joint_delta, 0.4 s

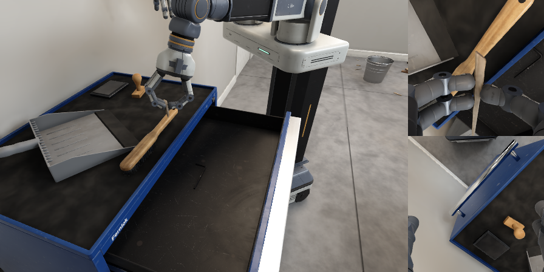R joints -21 115 156 0 -115 -69, 538 18 351, 0 0 -100, 0 100 0, 126, tips 0 -75 146, 12 74 147, -12 74 147. L joints 25 98 176 5 -76 -37, 676 440 203, 37 8 -93, -92 21 -34, 4, tips 0 13 129, 12 -9 130, -12 -9 130. Torso joints 693. Camera 814 1002 534, -32 -74 -59, -91 41 -2

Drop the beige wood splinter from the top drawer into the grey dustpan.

L435539528484539481496t500496498i500503499m500503498
